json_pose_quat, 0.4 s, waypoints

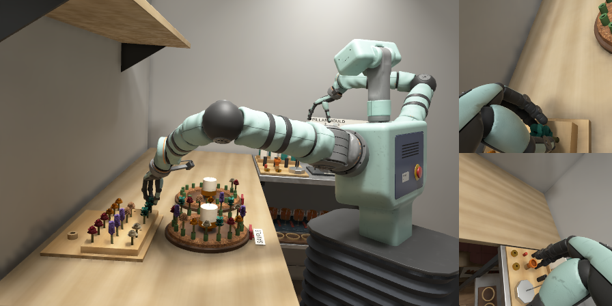R 456 -363 310, 0 0 -100, 100 0 0, 81, tips 13 -10 103, 18 89 104, 3 90 105. L 537 443 69, 0 0 -100, -100 1 0, 15, tips 13 -25 105, 20 -52 105, 6 -53 106. Base. Camera -383 1085 454, 67 -71 -20, -72 -69 7
{"right": {"position": [0.456, -0.363, 0.310], "rotation": [0.001, -0.707, -0.707, 0.000], "gripper": 0.081, "thumb": [0.013, -0.010, 0.103], "index": [0.018, 0.089, 0.104], "middle": [0.003, 0.090, 0.105]}, "left": {"position": [0.537, 0.443, 0.069], "rotation": [0.000, -0.703, 0.711, -0.001], "gripper": 0.015, "thumb": [0.013, -0.025, 0.105], "index": [0.020, -0.052, 0.105], "middle": [0.006, -0.053, 0.106]}, "base": [0.000, 0.000, 0.000]}

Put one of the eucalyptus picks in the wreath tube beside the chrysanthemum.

{"right": {"rotation": [0.001, -0.707, -0.707, -0.001]}, "left": {"position": [0.537, 0.443, 0.107], "rotation": [0.001, -0.704, 0.710, 0.000], "gripper": 0.000, "thumb": [0.013, -0.030, 0.104], "index": [0.020, -0.049, 0.105], "middle": [0.006, -0.050, 0.105]}}
